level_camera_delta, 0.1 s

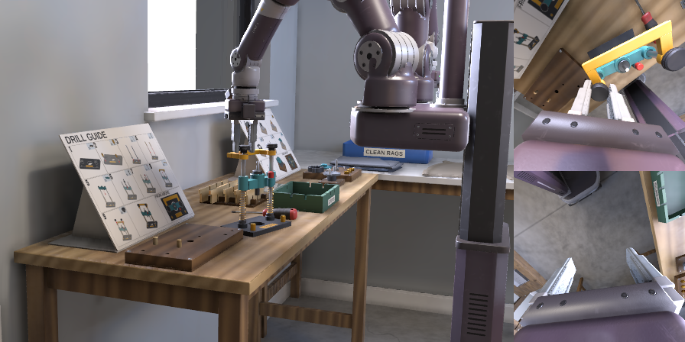R 498 102 1939, 0 100 0, -81 0 59, 94. L -30 186 1647, -1 100 1, 96 1 27, 31. Base. Camera 407, 0 15 99, 100 -2 0

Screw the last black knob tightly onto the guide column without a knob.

R500500500 L500500500499561500469 B500500500
